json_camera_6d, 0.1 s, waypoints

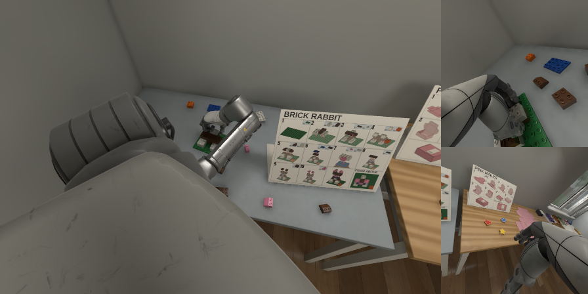R 657 298 292, 0 57 82, 83 -46 32, 104, tips 9 -10 133, 25 112 135, 7 113 135, -11 113 131. L -29 -74 929, -1 57 82, 91 34 -23, 43, tips 14 -21 134, 25 -80 135, 7 -80 135, -11 -43 69. Base. Head 55 55. Camera 766, 0 -57 -82
{"right": {"position": [0.657, 0.298, 0.292], "rotation": [-0.558, -0.680, 0.476, 0.830, -0.458, 0.318], "gripper": 0.104, "thumb": [0.009, -0.010, 0.133], "index": [0.025, 0.112, 0.135], "middle": [0.007, 0.113, 0.135], "ring": [-0.011, 0.113, 0.131]}, "left": {"position": [-0.029, -0.074, 0.929], "rotation": [0.409, -0.746, 0.525, 0.912, 0.340, -0.227], "gripper": 0.043, "thumb": [0.014, -0.021, 0.134], "index": [0.025, -0.080, 0.135], "middle": [0.007, -0.080, 0.135], "ring": [-0.011, -0.043, 0.069]}, "base": [0.000, 0.000, 0.000], "head": [0.959, 0.961]}

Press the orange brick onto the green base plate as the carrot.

{"right": {"position": [0.658, 0.298, 0.292], "rotation": [-0.558, -0.682, 0.472, 0.830, -0.458, 0.318], "gripper": 0.104, "thumb": [0.009, -0.010, 0.133], "index": [0.025, 0.112, 0.135], "middle": [0.007, 0.113, 0.135], "ring": [-0.011, 0.113, 0.131]}, "left": {"position": [-0.029, -0.074, 0.928], "rotation": [0.409, -0.746, 0.525, 0.912, 0.340, -0.228], "gripper": 0.043, "thumb": [0.014, -0.022, 0.134], "index": [0.025, -0.080, 0.135], "middle": [0.007, -0.080, 0.135], "ring": [-0.011, -0.043, 0.071]}, "base": [0.000, 0.000, 0.000], "head": [0.950, 0.960]}
